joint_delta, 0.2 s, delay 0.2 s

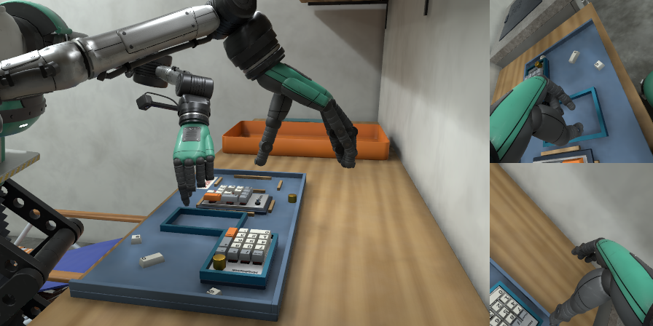R joints 79 54 -59 97 -122 77 -142, 606 -249 195, 0 0 -100, 100 0 0, 96, tips 15 -12 123, 21 106 124, 4 106 125, -13 107 122, -28 104 102. L joints 84 33 -89 104 90 -55 -24, 420 -37 67, 1 6 -100, 1 100 6, 13, tips 15 -27 125, 15 -67 126, 6 -43 75, -10 -40 66, -21 -39 60. Torso joints 234. Base. Camera 498 -825 347, 4 96 -27, 100 -5 -1

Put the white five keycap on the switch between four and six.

R499500499500499499500500t500500500 L483427461584306546789500t500500500i500500500m500500500r500500500l501500499
